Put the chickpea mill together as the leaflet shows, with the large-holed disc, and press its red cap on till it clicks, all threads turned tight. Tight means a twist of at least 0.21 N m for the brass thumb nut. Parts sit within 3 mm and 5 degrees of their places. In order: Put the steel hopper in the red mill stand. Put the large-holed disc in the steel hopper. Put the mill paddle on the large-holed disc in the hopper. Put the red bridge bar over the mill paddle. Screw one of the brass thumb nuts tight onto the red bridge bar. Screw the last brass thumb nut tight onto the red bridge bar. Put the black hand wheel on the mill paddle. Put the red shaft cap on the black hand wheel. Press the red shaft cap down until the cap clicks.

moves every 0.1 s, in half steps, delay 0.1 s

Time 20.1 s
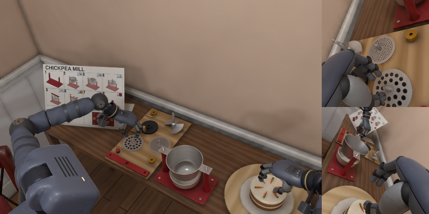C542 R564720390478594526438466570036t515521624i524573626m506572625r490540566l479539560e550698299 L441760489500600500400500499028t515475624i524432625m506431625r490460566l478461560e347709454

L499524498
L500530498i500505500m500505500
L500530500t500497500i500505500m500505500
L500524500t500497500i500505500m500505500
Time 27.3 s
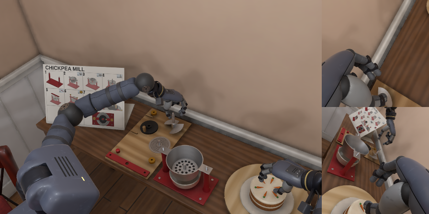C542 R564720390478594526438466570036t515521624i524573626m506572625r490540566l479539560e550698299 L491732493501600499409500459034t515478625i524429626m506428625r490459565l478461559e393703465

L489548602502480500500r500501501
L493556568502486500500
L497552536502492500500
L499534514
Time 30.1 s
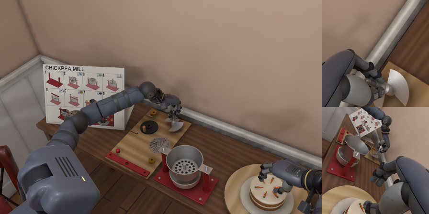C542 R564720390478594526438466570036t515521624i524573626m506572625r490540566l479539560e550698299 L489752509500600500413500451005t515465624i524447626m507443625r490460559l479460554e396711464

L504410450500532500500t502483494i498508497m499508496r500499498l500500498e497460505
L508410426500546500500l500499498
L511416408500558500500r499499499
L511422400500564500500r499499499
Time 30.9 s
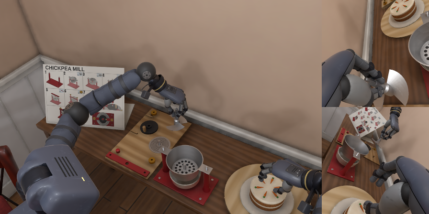C542 R564720390478594526438466570036t515521624i524573626m506572625r490540566l479539560e550698299 L494720471500600501406500533003t515463624i525449625m505442625r490458556l478459551e401701464

L514468378498570500500t503485495r500498499e550488488
L514482378500566502500e555496485
L511508389500556502500e547510485
L510528410498544500500e534520488
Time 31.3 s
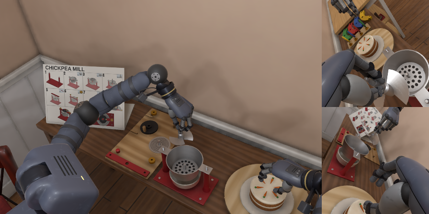C542 R564720390478594526438466570036t515521624i524573626m506572625r490540566l479539560e550698299 L497716445500600501432499573003t515463624i525449625m505442625r490457556l478458550e412700461

L507552440498534500500
L503568464500528500500
L500568484500516502500
L500554494
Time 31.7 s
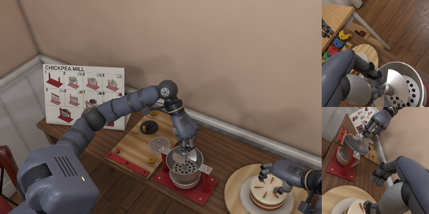C542 R564720390478594526438466570036t515521624i524573626m506572625r490540566l479539560e550698299 L498729436500600501448499586003t515463624i525449625m505442625r490457556l478458550e415707459

L500528498
L498508500
Lt502486495i497506497m500510495
hold
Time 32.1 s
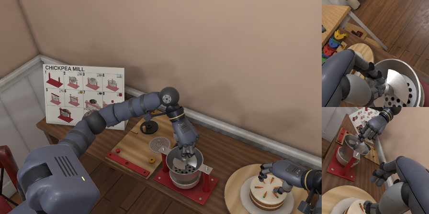C542 R564720390478594526438466570036t515521624i524573626m506572625r490540566l479539560e550698299 L498733436500600500448500586003t515463624i524448625m505443625r490457556l478458550e415710459

L500498502498500500500
L497500503493504496500
L495502505489508493500
L495506505491506496500
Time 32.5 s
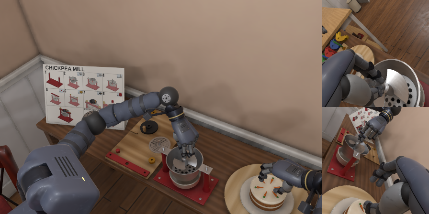C542 R564720390478594526438466570036t515521624i524573626m506572625r490540566l479539560e550698299 L498733436502600496451505587003t515463624i524448625m505443625r490457556l478458550e414711460

L498510501
L498510500
L498508500
L500510500
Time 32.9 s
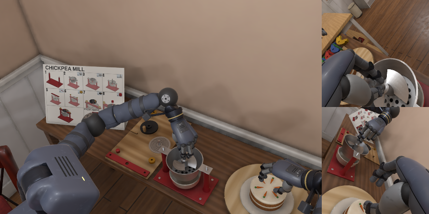C542 R564720390478594526438466570036t515521624i524573626m506572625r490540566l479539560e550698299 L498736436503600494452507587003t515463624i524448625m505443625r490457556l478458550e413713460

L500510500t501486496
L500510500
L500510500
L500510500
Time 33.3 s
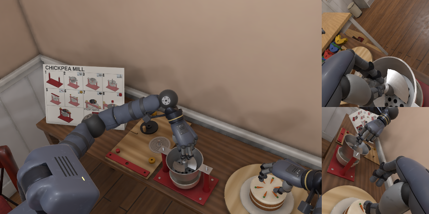C542 R564720390478594526438466570036t515521624i524573626m506572625r490540566l479539560e550698299 L498738436503600494452507587003t515463625i524448625m505443625r490457556l478458550e413714459

L500510500
L500510500
L500510498
L500510498e498498501
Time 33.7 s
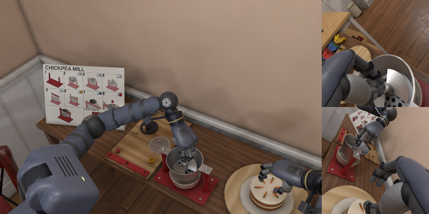C542 R564720390478594526438466570036t515521624i524573626m506572625r490540566l479539560e550698299 L498740436503600494452506587003t515463625i524448625m505443625r490457556l478458550e413716459

L500510500
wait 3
Lt500493498i499503499m500505498
L500500500t500501500i500501500m500501500
L500498500t500502500i500498500m500499500
L500496500t500503500i500497500m500497500
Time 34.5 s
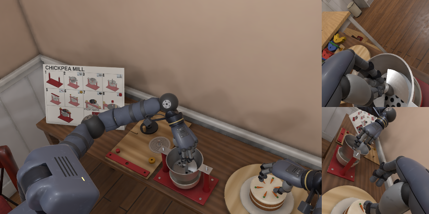C542 R564720390478594526438466570036t515521624i524573626m506572625r490540566l479539560e550698299 L498741436503600494452506587005t515464625i524447625m505442626r490457556l478458550e412715459

L500484500t500503500i500495500m500496500
L500472500t500505500i500489501m500493500r500501502l500501501
L500466500i500491500m501495500r500504504l500501503
L500466500i500495500m501499500r500501505l501502506
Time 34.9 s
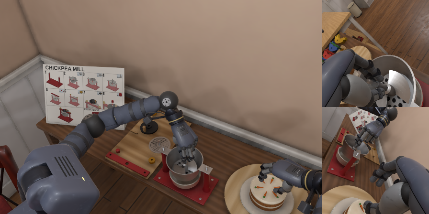C542 R564720390478594526438466570036t515521624i524573626m506572625r490540566l479539560e550698299 L498737437503600494452506587016t515469625i524439626m505436626r490457557l478459551e413713460

L500468500r500501503l501501504
L498468500r500500506
L491468502l500500502
L482468506r500501504
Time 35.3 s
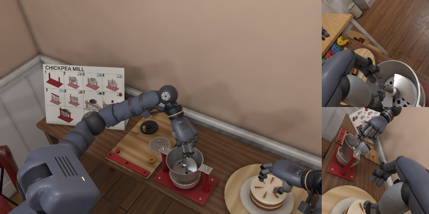C542 R564720390478594526438466570036t515521624i524573626m506572625r490540566l479539560e550698299 L498730436503600494452507587019t515470625i524436626m506436626r490459563l479460556e414710460

L464476514r500500502
L454488517l500500502
L468496513
hold
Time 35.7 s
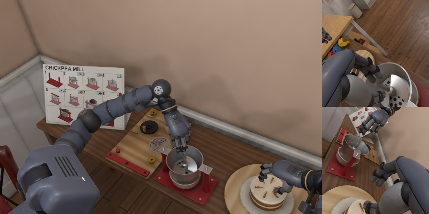C542 R564720390478594526438466570036t515521624i524573626m506572625r490540566l479539560e550698299 L490726439503600494452507587019t515470625i524436626m506436626r490460566l478460558e408709462

L500500500l501500501
hold
hold
Lt500504501i499494502m500503497
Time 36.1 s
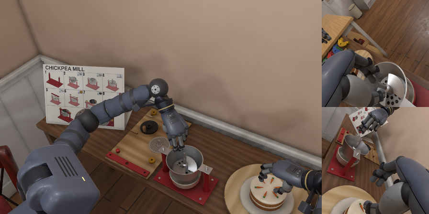C542 R564720390478594526438466570036t515521624i524573626m506572625r490540566l479539560e550698299 L490726439503600494452507587019t515470625i524436626m506436626r490460566l479461559e408709462

Lt500517502i498480503m499515485
Lt500531501i497469501m499518468
Lt500534498i494467497m500515459
Lt501526496i495478495m501506469
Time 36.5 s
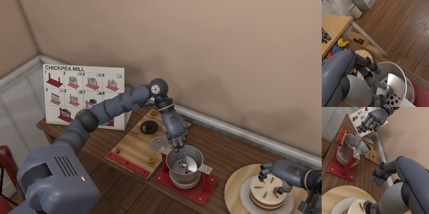C542 R564720390478594526438466570036t515521624i524573626m506572625r490540566l479539560e550698299 L490726439503600494452507587046t515493627i522411628m505454601r490460566l479461559e408709462

Li495489496m501502484
Lt500506498i497495498m501501494
Lm500500495
hold
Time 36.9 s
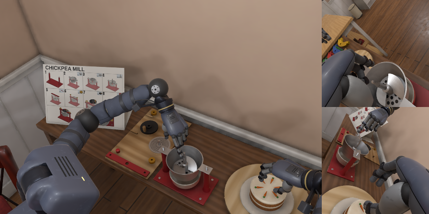C542 R564720390478594526438466570036t515521624i524573626m506572625r490540566l479539560e550698299 L490726439503600494452507587069t515512623i516398625m506457577r490460566l479461559e408709462

Lm500499498
hold
L498500500t500496501i500502500
L486506505500504500500t500485502i500510501
L468516513502510500500t500483499i500512501e474506506
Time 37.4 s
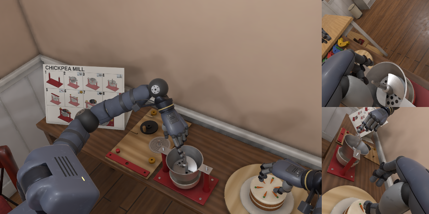C542 R564720390478594526438466570036t515521624i524573626m506572625r490540566l479539560e550698299 L489726439503600494452506587067t515510623i515399625m506456574r490460566l479461559e407710462

L443534521502526499500t500486495i500509499e459512508
L419554529502542499500t500490489i500509491
L407568534504556499500t501489484i500511484
L402574535504566499500t501489488i500511484
